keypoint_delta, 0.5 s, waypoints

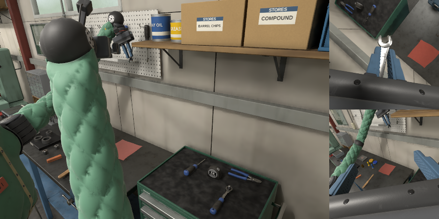R -192 74 607, -8 19 98, 100 -1 8, 110. L -207 182 1251, 31 92 -25, -90 37 25, 14. Camera 824, -1 39 92, 100 4 0

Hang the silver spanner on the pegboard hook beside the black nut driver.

R501500500500501500500501500 L514492504511497501485508507
